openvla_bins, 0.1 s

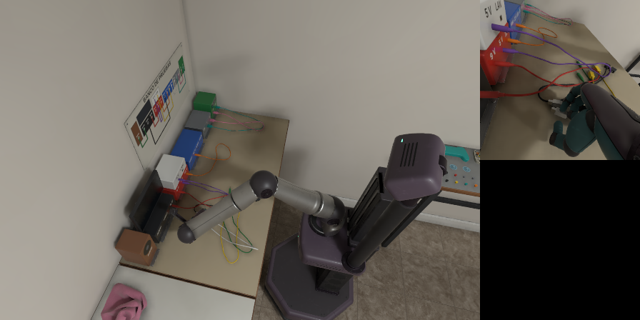R -196 277 1327, -28 39 88, 63 -62 48, 9, tips 17 30 106, 18 64 108, 6 43 74, -10 40 66, -22 39 59. Base. Camera 1220, 0 -63 -78

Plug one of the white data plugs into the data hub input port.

128 129 128 128 128 128 24 128 128 128 128 128 128 128 128 128 128 128 128 128 128 128 128 128 128
